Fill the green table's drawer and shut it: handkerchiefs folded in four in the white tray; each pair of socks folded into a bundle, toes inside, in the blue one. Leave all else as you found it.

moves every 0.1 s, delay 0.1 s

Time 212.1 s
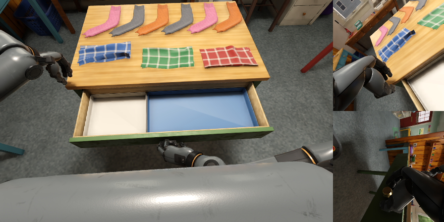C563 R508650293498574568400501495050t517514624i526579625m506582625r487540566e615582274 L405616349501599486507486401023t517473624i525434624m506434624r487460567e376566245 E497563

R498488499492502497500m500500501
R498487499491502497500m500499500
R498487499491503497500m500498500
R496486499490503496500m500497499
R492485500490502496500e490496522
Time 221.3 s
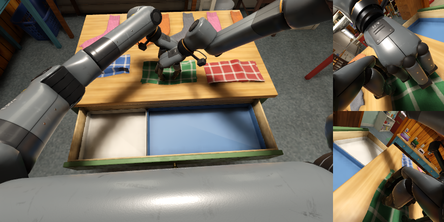C563 R504630362500600501400500494026t517525624i525568625m506568624r487540566e577527320 L505631383500600500400500494026t517474624i525432624m506432624r487460567e436576309 E497563

R501503501499500505500 L499504500501500497500
Rt500501500
R501504500
Lt501501500
hold
Rt500503500i500497500m500498500 Lt501497500i500502500m500502500
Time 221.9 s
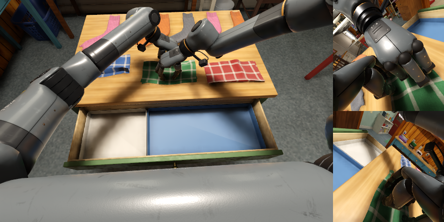C563 R505630363496600500400496494026t517525623i525568625m506568624r487540566e579529320 L505632383502600501400502494026t516474623i525432624m506432624r487460567e436577309 E497563

Rt500505500i500495500m500496500 Lt501496500i500504500m500504500
Ri499495500m500496500 Lm500504500
Rt500505500i499495500m500496500 L500504501t500496500i500504500m500504500
Rt500504500i499495500m500496500 Lt500496500i500504500m500504500
Rt500504500i499494500m500496500 Li500504500m500504500
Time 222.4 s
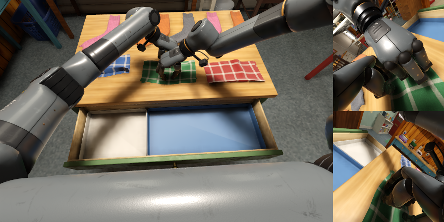C563 R505630363496600500400496494015t516530624i525561625m506563624r487540566e579529320 L505631383502600501400502494018t516471623i525437624m506437624r487460567e436577309 E497563

Rt501504500i499494500m500496500 Lt500496500i500504500m500504500
Rt501505500i499494500m500496500 Lt500496500i500504500m500504500
Rt501505500i499494499m500496500 Lt501496500i500504500m500505500
Rt500505500i499494499m500495500 Lt501495500i500505500m500505500
Rt500505500i499494499m500495500 Lt501495500i500505500m500505500
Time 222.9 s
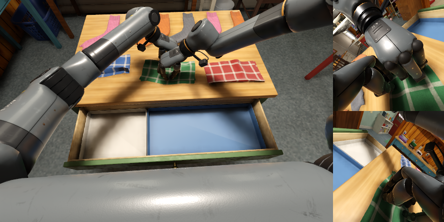C563 R505630363496600500400496494003t517535624i524553625m506557624r487540566e579529320 L505631383502600501400502494009t516468624i524443625m506443624r487460567e436577309 E497563

Rt500505500m500495500 Lt500495500i500505500m500505500
Rt500505500m500495500 Lt500494500i500505500m500505500
Rt500506500m500495500 Lt500499500i500505500m500505500
Rt501507499m500495500 Lt501497499i500505499m500503500
Rt501508499 Lt502488497i500505498m500503498r500500499
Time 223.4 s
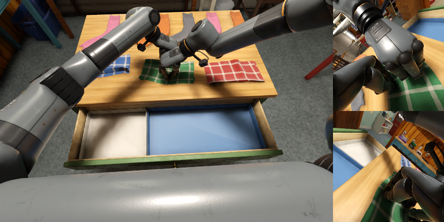C563 R505630363496600500400496494000t516539625i524550625m506550625r487540566e579529320 L505631384502600501400502494000t516467625i524449625m506451625r487460567e436577309 E497563

Rt502511497i500495499m500496498r500500499 Lt502480494i499508497m500506497r500500497
Rt502518494i499491497m500493496r500500497 Lt503475491i499509496m500508495
Rt503524490i499487495m500490494 Li499509496m500509495r500500497
Rm500490494r500500497 Lt503476491r500500497
Rr500500497 Lr500500497
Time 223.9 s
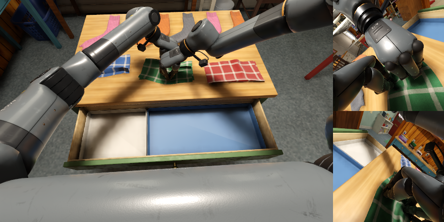C563 R505630363496600500400496494000t516542624i524550625m506548625r487540564e579530320 L505631383502600501400503494000t516464624i524453624m506451624r487460563e436577309 E497563

Lr500500497
Rr500500497 Lr500500497
Rr500500497
Lr500499498
Rr500501498 L499504501
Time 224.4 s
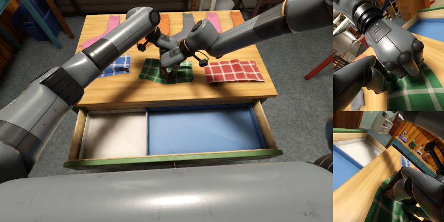C563 R504630363496600500400496494000t516542624i524550625m506548624r487540559e579530320 L505631383502600501400502494000t515464624i523454623m506451624r487459558e436577309 E497563

R500501501r500501498 L499501501r500499499
R500498500500500499500 L499498501499500500500r500499499
R499495500r500501499 L499494501499500501500r500499499
R499492500500500498500 L500490500500500501500r500499499
R500491499i499488495r500501499 L501488499r500499499
R500491499500500498500 L501489499500500501500
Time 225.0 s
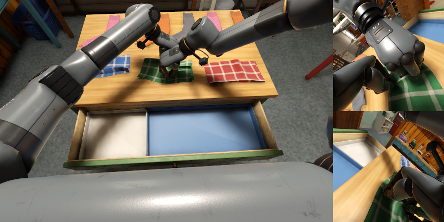C563 R505628362498600500400498494000t516542624i524550625m506548624r487542557e579527319 L505629383501600500400501494000t515464624i523455623m506451624r487458557e435576308 E497563

R500492500 L500491500
R499493500t501500500i500501500m500503500r500499504 L500493500500500501500
R500497500500500499500r500498506 L500496500
R500499500r500498507
Rr500499506
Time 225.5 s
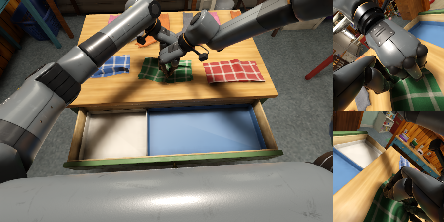C563 R505625362500600500400500494000t516541624i524552625m506550625r487541560e578523318 L505625383500600500400500494000t515464624i523455623m506451624r486457556e435574309 E497563

Rt501502499
Ri500498499
Rr500500501
Rt501503499m500499500
Rt501504499i500498499
Rm500499499r500500499
hold
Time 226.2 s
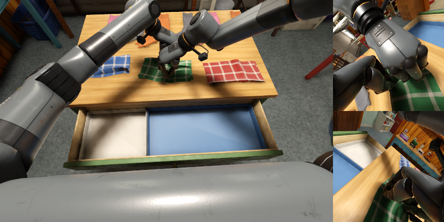C563 R504625362500600500400500494000t517542624i524553625m506551624r487540565e578523318 L505625383500600500400500494000t515464624i523455623m506451624r486457556e435574309 E497563

Ri500497499
Rr500500499
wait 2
Rt500503499r500500499
Rt500502499i500499500 L500499500
R500499500t500494500i501506501m500507501r500500501 L500498500
Rt500483500i501516500m500517501r500500502 L500496500
R500498500t500479500i502518500m500521501r500500503 L500495500
R500498500i501515499 L500494499
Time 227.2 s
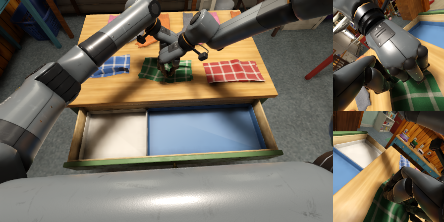C563 R504624362500600500400500494005t516536624i524558625m506558625r487540565e578523318 L505624383500600500400500494000t515464624i523455623m506451624r486457556e434574309 E497563

R500497500 L500494499
L500494500
R500498499 L500494500
R500498499m500500499 L500494500
R500497500t501500500 L499495500
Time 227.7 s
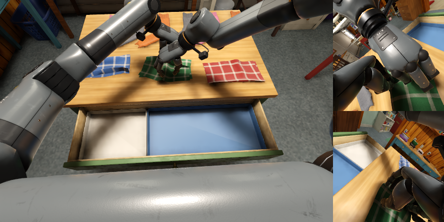C563 R504623362500600500400500494036t516520623i526573625m506573625r487540567e578522318 L505621383500600500400500494000t515464624i523455623m506451624r486457556e434573309 E497563

R500498500 L500495500
R500498500 L500496500
L500496500
L500498499
hold
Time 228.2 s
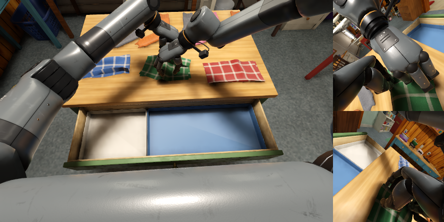C563 R505622362500600500400500494036t517520623i526573625m506573624r487540567e578522318 L505619383500600500400500494000t515464624i523455623m506451624r486457556e433572310 E497563

hold
hold
hold
hold
hold
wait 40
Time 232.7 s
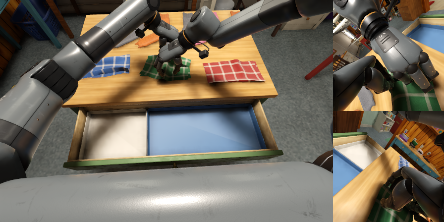C563 R505622362500600500400500494036t517520623i526573625m506573624r487540567e578522318 L505618383500600500400500494000t516463624i523457622m506451624r486457556e433573310 E497563

hold
hold
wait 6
R497500501502501501500
R493500502503503502500
R491501503504505502500
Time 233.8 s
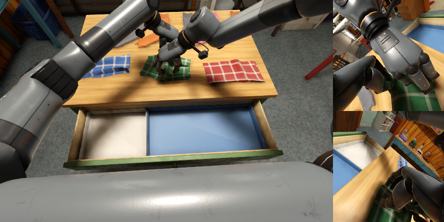C563 R503622363499600502400499496036t517520623i526573625m506573624r487540567e578522318 L505618383500600500400500494000t515463624i523455623m506451624r486457556e433573310 E497563

R490501503505506502500
R491501503506506502500
R493502502506506502500
R495503502506507503500
R497505500506506503500
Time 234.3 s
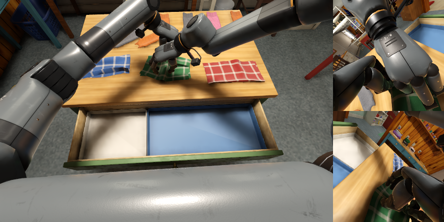C563 R499623365496599513400495507036t517520623i526573625m506573624r487540567e582525317 L505618383500600500400500494000t515463624i523455623m506451624r486457556e433573310 E497563

R499508500504504502500
R500512500
R500515500
R499515500
R500509500
